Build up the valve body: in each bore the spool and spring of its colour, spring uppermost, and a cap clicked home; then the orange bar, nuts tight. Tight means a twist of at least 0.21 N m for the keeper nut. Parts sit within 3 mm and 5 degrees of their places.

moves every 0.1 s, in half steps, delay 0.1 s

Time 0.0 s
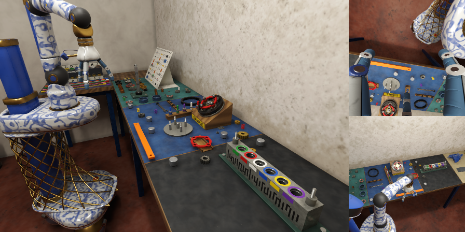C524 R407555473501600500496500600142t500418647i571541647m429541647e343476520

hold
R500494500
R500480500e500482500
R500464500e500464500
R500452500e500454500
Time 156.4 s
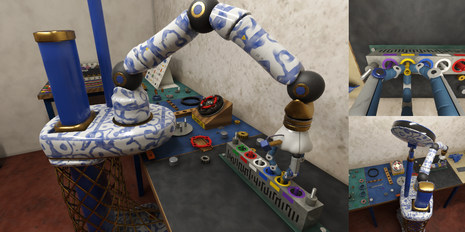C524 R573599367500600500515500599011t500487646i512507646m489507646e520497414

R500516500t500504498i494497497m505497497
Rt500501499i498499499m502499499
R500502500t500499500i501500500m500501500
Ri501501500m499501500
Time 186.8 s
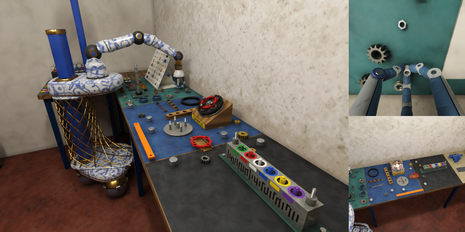C524 R504621663500600500515500599011t500487646i512507646m489506646e431523656

Ri491495496
R500496500t500507497
R500476500
R500450500
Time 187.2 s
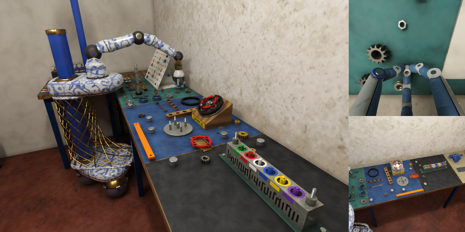C524 R504621663500600500515500599011t500487646i512507646m489506646e431523656

R500416500500498500500
R501390498
R502372499
R502366501e478448496
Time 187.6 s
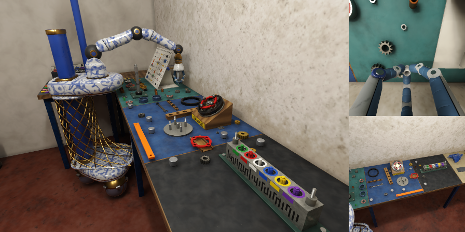C524 R504602663501600500514500599010t500487646i512507646m489506646e427510654

R502366501e480458497
R500368500
R501376498
R501386498
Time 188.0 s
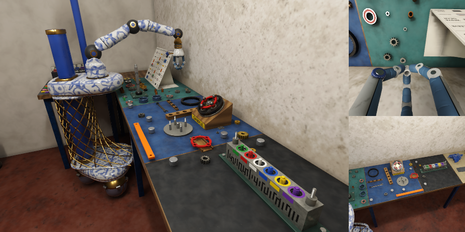C524 R504574663501600500514500599010t500487646i512507646m489506646e423502653

R502408494
R500438485
R495482465t500506498i492494496m508497497
R492522444
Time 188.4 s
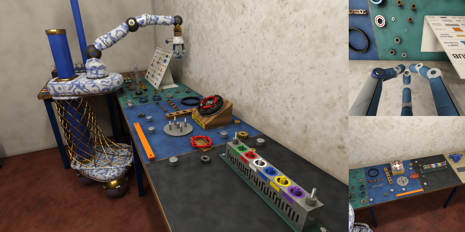C524 R504557661501600500514500599010t500487646i512507646m489506646e423500649

R489558425
R487578411
R485586403e498488477
R483586402
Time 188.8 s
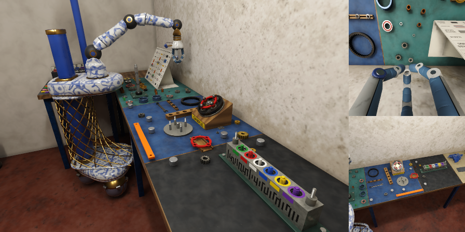C524 R501570645500600500514500599011t500487647i512507647m489507646e421495644

R485588403
R487586405
R488574416
R487560432
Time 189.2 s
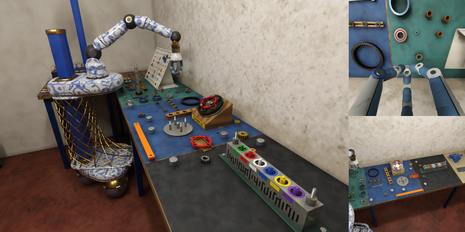C524 R499586627500600500514500599011t500487647i512507647m489507646e424497639

R491544450
R494530467t500506496i491495495m507496496
R498514485
hold
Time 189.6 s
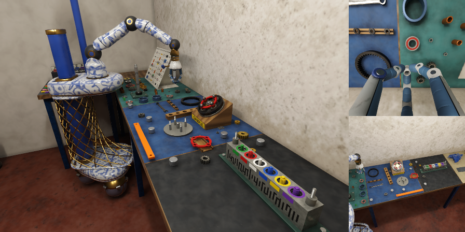C524 R497597615500600500514500599011t500487646i512507646m489507646e426500633

hold
hold
B500498500
B499494500
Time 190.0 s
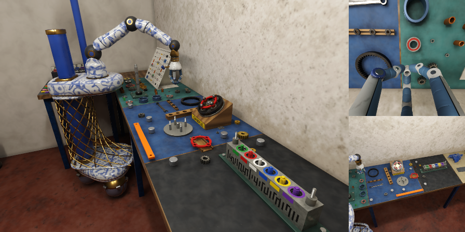C524 R497597615500600500514500599010t500487646i512507646m489507646e426500633

B498487500
B496480500
B495474500
B494468501
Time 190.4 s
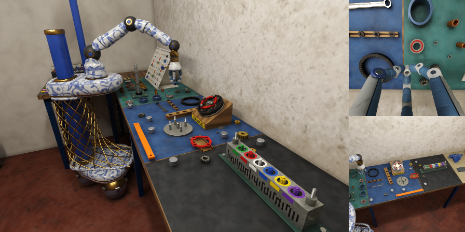C524 R496597609500600500514500599010t500487646i512507646m489507646e425500626

B493462501
B492456500
B491452500
B490449501
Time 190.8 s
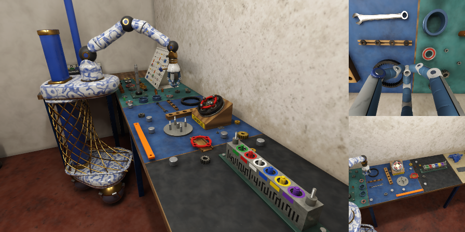C524 R493597593500600500514500599010t500487646i512507646m489507646e422500608

B490446501
B490444500
B489443500
B489443501
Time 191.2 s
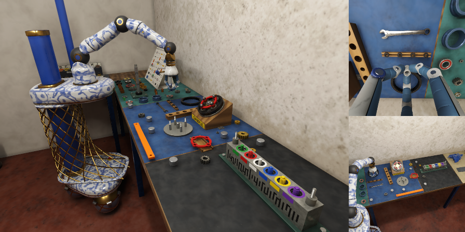C524 R490597570500600500514500599010t500487646i512507646m489507646e418500585

B489443501
B490444501
B490447500
B491450500
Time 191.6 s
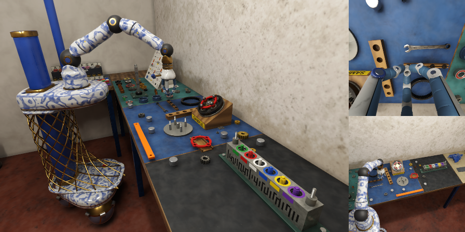C524 R486597547500600500514500599010t500487646i512507646m489507646e414500562

B491454500
B493459501
B493465501
R500500500 B494470500
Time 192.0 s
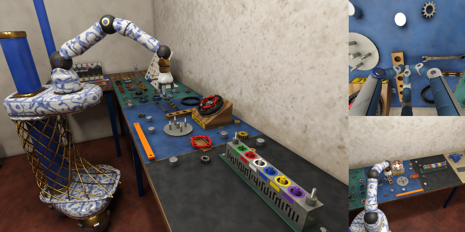C524 R483596529500600500514500599010t500487646i512507646m489507646e411500545

B495476500
B497482500
B499490500
hold
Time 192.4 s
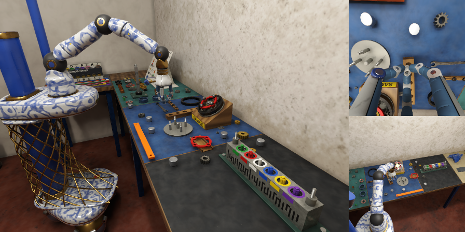C524 R481597519500600500514500599010t500487646i512507646m489507646e410500536

B503498500
B507495500
B512490500
B516486500
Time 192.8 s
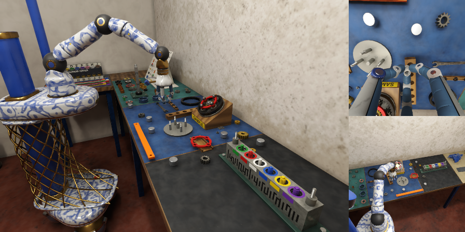C524 R483596518500600500514500599010t500487646i512507646m489507646e413500535

Rt500505498m507495496 B520483500
B524481500
B528478499
B532474499
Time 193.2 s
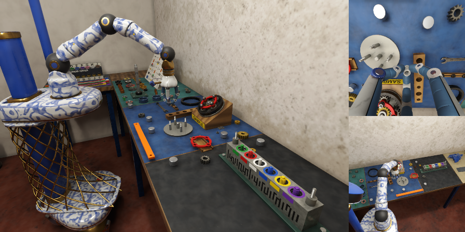C524 R491596512500600500514500599011t500487646i512507646m488506646e420500529

B535472500
Rm507497497 B538470500
B540468500
B541466499
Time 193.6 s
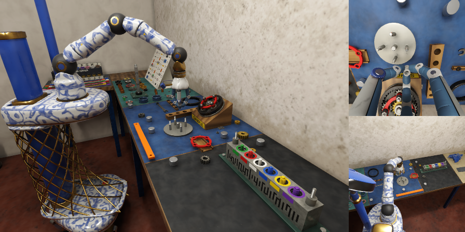C524 R507597499500600500514500599011t500487646i512507646m488506646e438500515

B543465499
B544464499
B545464500
B545464500
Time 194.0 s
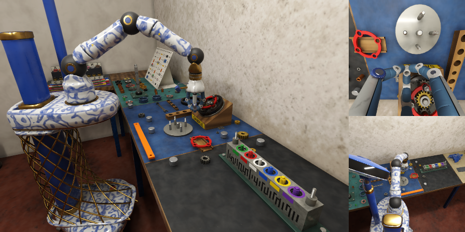C524 R526597484500600500514500599011t500487646i512507646m488506646e457500500

B545464500
B544465499
B543466499
B541467499
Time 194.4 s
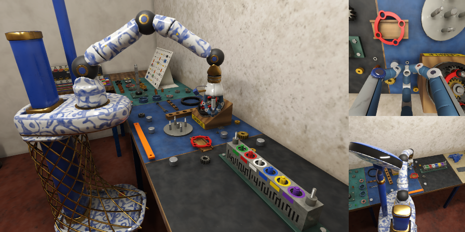C524 R545597469500600500514500599011t500487646i512507646m488506646e476500485

B538469500
B536471500
B533473500
B530476500
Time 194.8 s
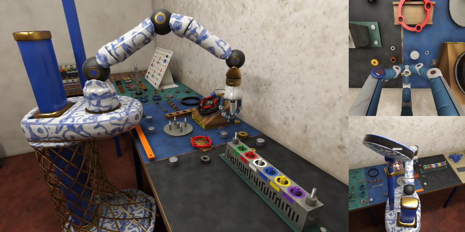C524 R561597457500600500514500599011t500487646i512507646m488506646e492500473

B526479499
B522482499
B518486500
B513489500
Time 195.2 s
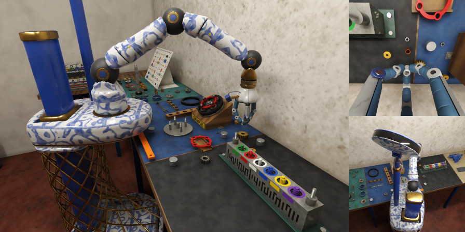C524 R572597448500600500515500599011t500487646i512507646m488506646e501500466

B509493500
B504496500
hold
hold
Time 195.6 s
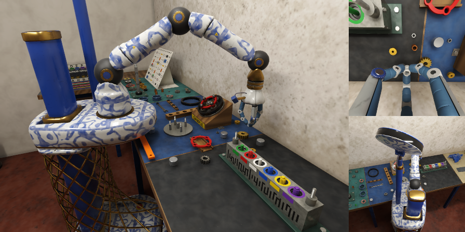C524 R575597446500600500515500599011t500487646i512507646m488506646e504500464

hold
hold
R497496481
R495492457
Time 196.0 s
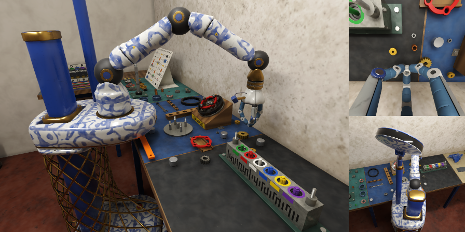C524 R575597445500600500514500599011t500487646i512507646m488506646e504499463

R493486426t500506497i493494495m508497496
R491480404
R489478387
R487478382
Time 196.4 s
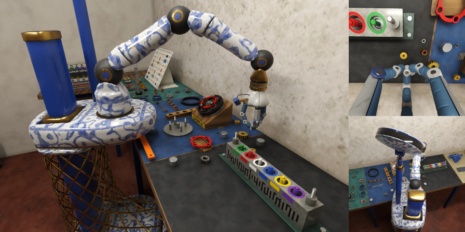C524 R573593429500600500515500599011t500487646i512506646m489506646e503499453

R487478380
R488478383e499516442
R489480389i492496496e503522445
R489486402
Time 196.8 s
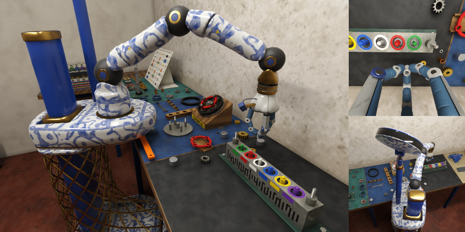C524 R570589404500600500514500599011t500487646i512506646m489507646e503502440

R492502423
R494522445
R498530470500502500500
R499528489
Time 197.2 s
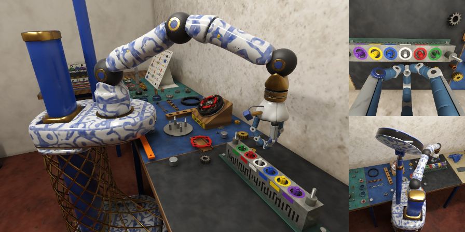C524 R569591390500600500515500599011t500487646i512506646m489507646e504507432

R499518498
R500506500
hold
hold
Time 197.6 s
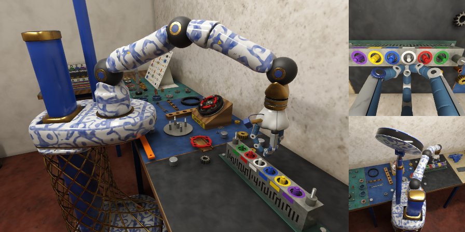C524 R569594389500600500515500599011t500487646i512506646m489507646e504508432

hold
R490502499
R480504499
R478508498
R486514498m506495496
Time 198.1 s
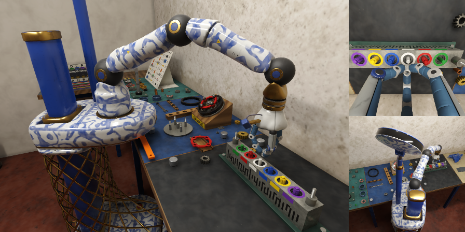C524 R566594389500600500515500599011t500487646i512506646m489507646e503505433

R494520500
R498520499
R498512499
hold
